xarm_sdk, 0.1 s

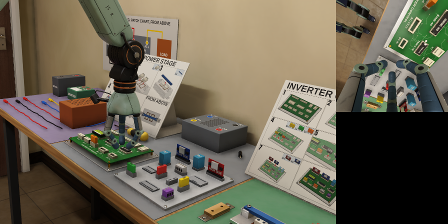R 425 16 84, -2 2 -100, 100 -1 -2, 24, tips 0 -20 146, 17 10 146, -17 10 146. Base. Camera -107 -766 451, 64 72 -28, 75 -65 5
arm.set_servo_cartesian([425.4, 16.4, 84.4, -178.9, -1.0, 89.7])
arm.set_gripper_position(142)
arm.move_thumb(0.0, -20.2, 146.3)
arm.move_index(16.8, 10.0, 146.1)
arm.move_middle(-17.1, 10.2, 146.4)
base.move(0.0, 0.0, 0.0)

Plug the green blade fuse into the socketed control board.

arm.set_servo_cartesian([423.5, -22.8, 77.9, -179.2, -0.3, 89.7])
arm.set_gripper_position(147)
arm.move_thumb(0.0, -20.3, 146.3)
arm.move_middle(-18.0, 10.2, 146.4)
base.move(0.2, 0.0, 0.0)
